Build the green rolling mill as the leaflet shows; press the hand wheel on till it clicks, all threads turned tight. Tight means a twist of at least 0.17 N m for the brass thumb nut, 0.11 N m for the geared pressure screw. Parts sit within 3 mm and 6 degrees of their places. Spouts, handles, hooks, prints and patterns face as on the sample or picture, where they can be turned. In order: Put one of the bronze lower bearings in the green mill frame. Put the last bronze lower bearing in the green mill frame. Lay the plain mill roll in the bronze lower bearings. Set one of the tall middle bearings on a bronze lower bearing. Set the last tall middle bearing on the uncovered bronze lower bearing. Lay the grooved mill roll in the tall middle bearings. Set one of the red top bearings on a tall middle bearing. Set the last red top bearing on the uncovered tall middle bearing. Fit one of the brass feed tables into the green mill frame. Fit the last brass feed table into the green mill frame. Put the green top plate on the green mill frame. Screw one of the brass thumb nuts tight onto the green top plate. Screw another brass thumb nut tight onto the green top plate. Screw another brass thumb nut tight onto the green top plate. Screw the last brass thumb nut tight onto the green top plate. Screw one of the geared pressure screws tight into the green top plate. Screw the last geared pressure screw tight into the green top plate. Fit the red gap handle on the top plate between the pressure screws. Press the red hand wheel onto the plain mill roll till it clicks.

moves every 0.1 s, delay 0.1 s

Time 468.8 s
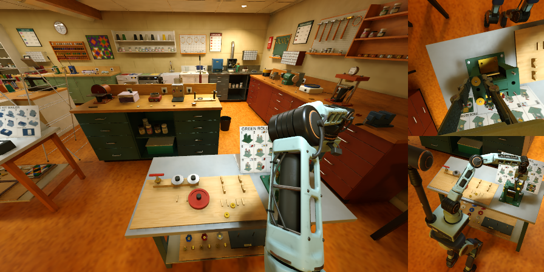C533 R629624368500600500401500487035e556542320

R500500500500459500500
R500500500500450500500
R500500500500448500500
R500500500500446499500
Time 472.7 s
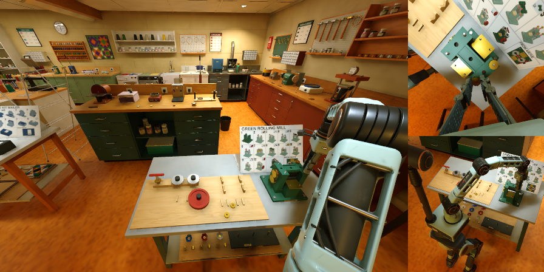C533 R629624368500600500544500590023e574533302

R500501499500553500500
R500501499499554500500e489503510
R500501499499553501500
R500501499499554501500
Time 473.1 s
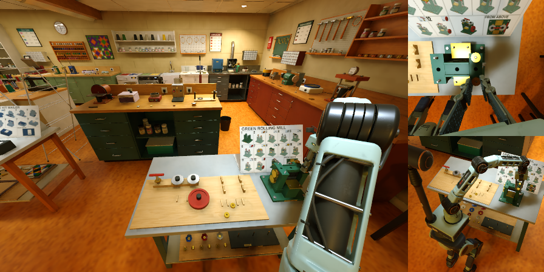C533 R629624368500600500598500520023e570533305

R499501499499553500500
R499501499499554500500
R499501499500553501500
R499501499500553501500
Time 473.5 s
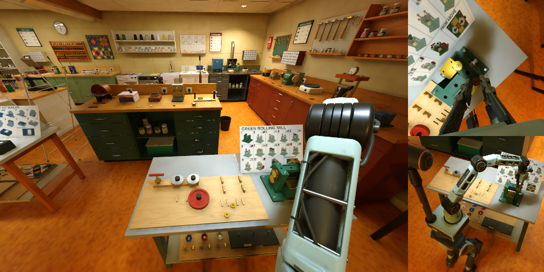C533 R629624368500600500582500443023e567534309

R499501499499554501500
R499501499499552500500
R499501499499553500500e489506510
R499501499500554500500
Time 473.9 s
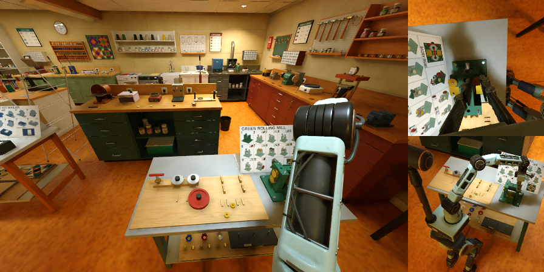C533 R629624368500600500526500403023e563536312

R499501500500553500500
R499501500500554501500
R499501500500554501500
R499501500499553501500
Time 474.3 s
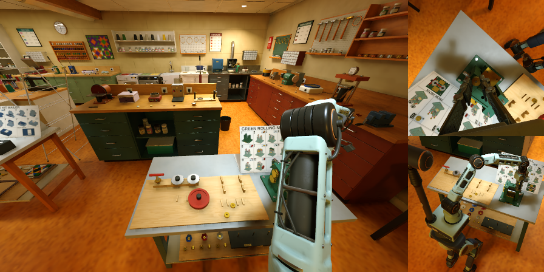C533 R629624368500600500448500415023e560538316

R499501500499547500500
R499501500499539500500e492508509
R499501500500528500500
R499501500500519500512
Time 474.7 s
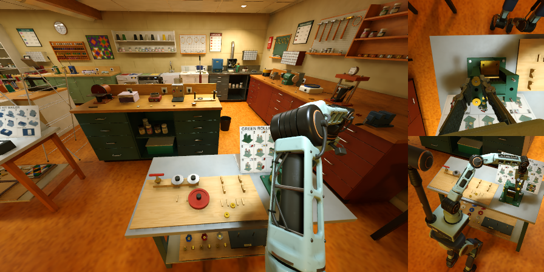C533 R629624368500600500403500475023e557541319

R500501501500509500500
R500501501500503500500
hold
R500499499500498500500
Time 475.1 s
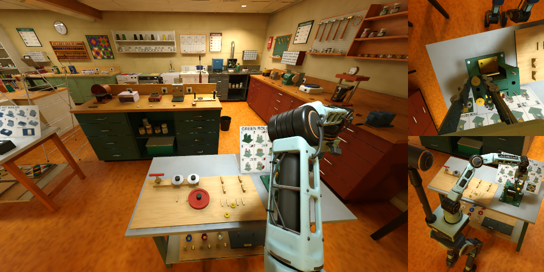C533 R629624368500600500401500487035e556542320

R500499500500486500500
R500500500500473500500
R500500500500460500500
R500500499500450500500
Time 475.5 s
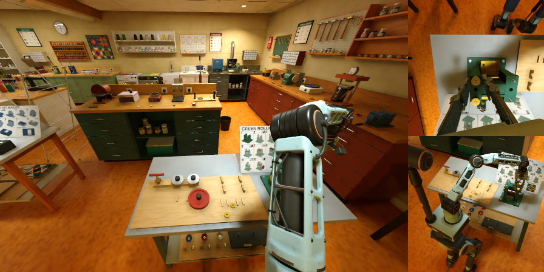C533 R629624368500600500406500467035e557541319

R501499500500448500500
R500500500500448500500
R500500500500447500500
R500500500500447500500
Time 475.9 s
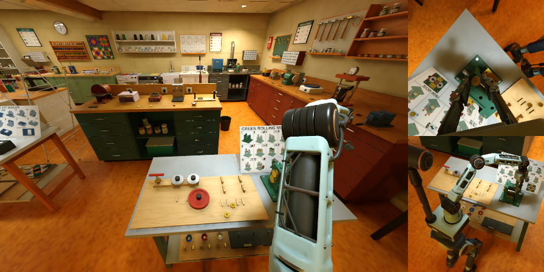C533 R629624368500600499456499410035e560538315

R500500500501446500500e506495493
R500500500501447500500
R500500500500447500500
R500500500500446500500
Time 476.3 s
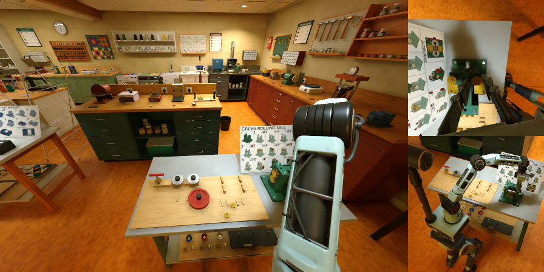C533 R629624368500600500544500410035e563536312

R500500500500447500500
R500499500500447500500
R500500500500447500500
R500500500500447500500
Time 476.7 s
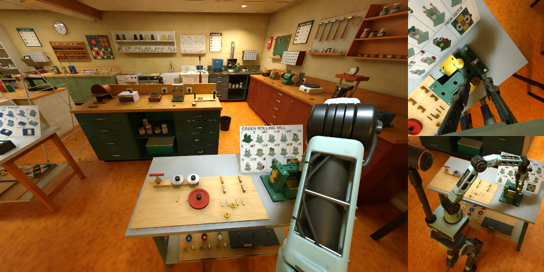C533 R629624368500600499595500470035e567534308

R499500500500446500500
R500500500501447500500
R500500500501447500500
R500500500500448500500
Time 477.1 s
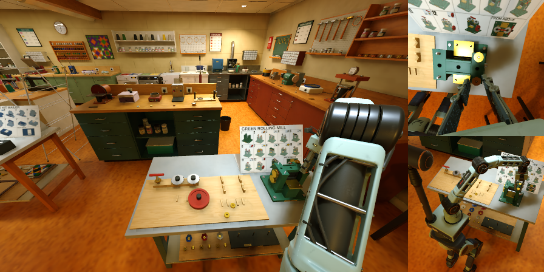C533 R629624368500600500587501549035e572533305

R500500500500447500500
R500500500500447500500e505499495
R500500500500453500500
R499500500500460500500
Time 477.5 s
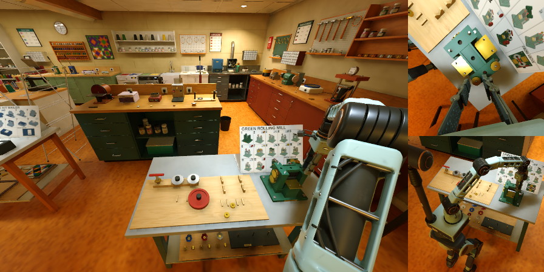C533 R629624368500600499535501594035e575533302

R500500500501471500500
R500500500501481500481
R500500500500490500500
hold
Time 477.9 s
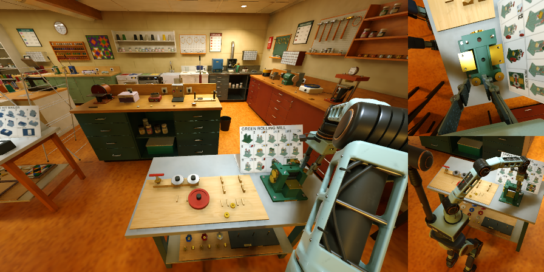C533 R628624368500600500488500599032e577533301

R500500500
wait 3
R500500500500500500504
hold
hold
R500500500500513500500
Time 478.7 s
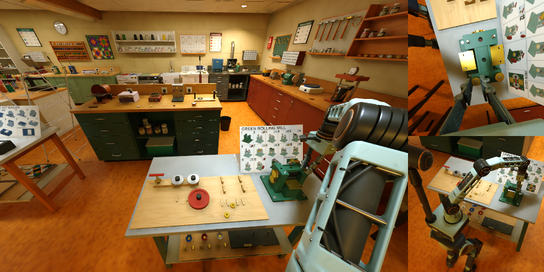C533 R629624368500600499487501599023e577533301

R500500500500528500500
R500500500500541500500
R500500500500549500500
R500500500500552500500
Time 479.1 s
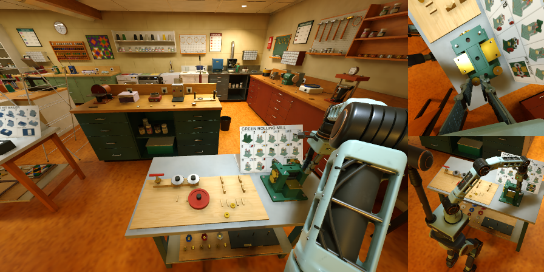C533 R629624368500600500525500597023e575533302

R500500499500554500500
R500500499499553500500
R500500499499553500500
R500500499499553500500
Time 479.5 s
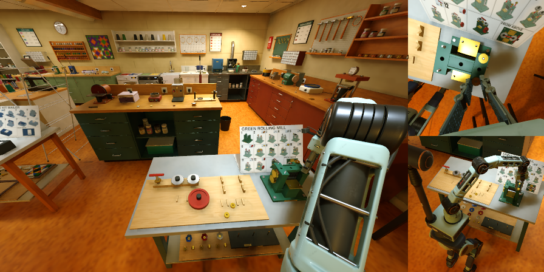C533 R629624368500600500587500550023e572533304

R500500499500554501500
R499500499500554501500
R499500499499553500500e489504510
R499500499499554500500
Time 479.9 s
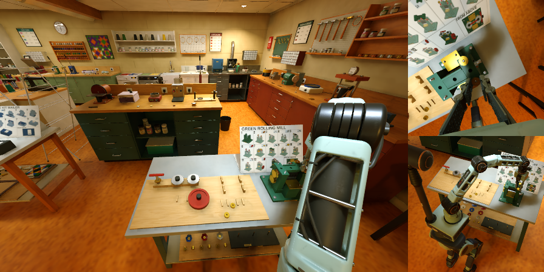C533 R629624368500600500596500471023e568534307

R499500499499553501500
R499500499500554501500
R499501499500553500500
R499501499499553500500
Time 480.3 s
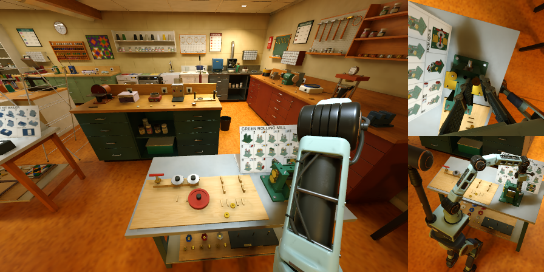C533 R629624368500600500545500411023e564535311

R499501499499554501500
R499501500500554501500e490508511
R499501500500554500500
R499501500499554500500
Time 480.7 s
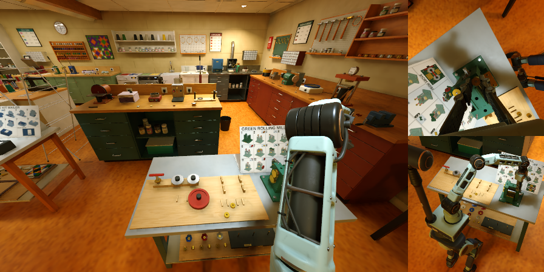C533 R629624368500600500467500406023e560538315

R499501500499552500500
R499501500499547500500
R499501500500539500500
R499501500500529500500
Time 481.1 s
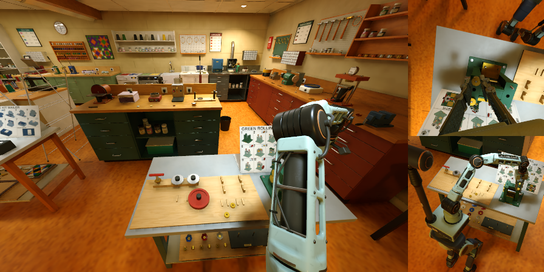C533 R629624368500600499410500456023e557541319

R500501500500519500512
R500501500500509500500
R500500500500503500500
hold
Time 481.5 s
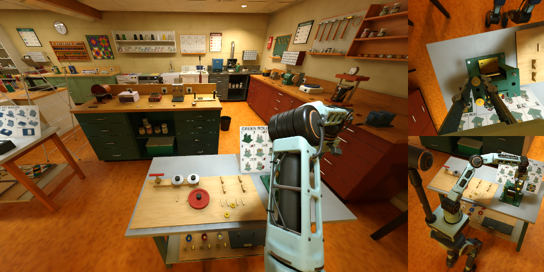C533 R629624368500600500401500486035e556542320

R500499500500498500500
R500500500500486500500
R500500500500473500500
R500500500500460500500
